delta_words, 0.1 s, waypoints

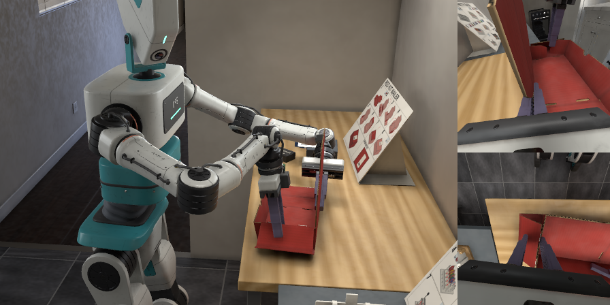R 141 764 1315, 17 98 -8, 23 4 97, 33. L 279 793 1506, -17 49 -85, -98 1 20, 3. Base. Camera 830, 0 38 92, 100 -1 0

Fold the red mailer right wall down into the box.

R right 4 up 8 away 2 tipaway 0 open 3 L right 2 down 4 near 4 tipleft 1 close 3 B500500501
